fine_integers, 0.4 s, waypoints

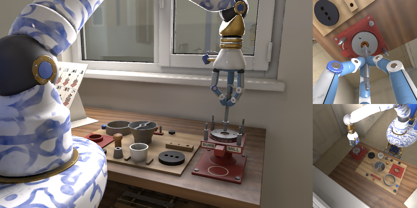R 504 -269 191, 0 0 -100, 52 -86 0, 2, tips 0 -8 145, 9 5 146, -9 5 146. Camera -244 -387 352, 89 41 -23, 42 -91 0
50416,-26914,19083,-30265,-8405,-34,229,0,-766,14549,873,504,14569,-854,457,14588

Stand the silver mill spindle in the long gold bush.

50290,-26742,18227,-30445,-8220,-184,1060,0,828,13554,-1412,-621,12874,1447,-745,12889
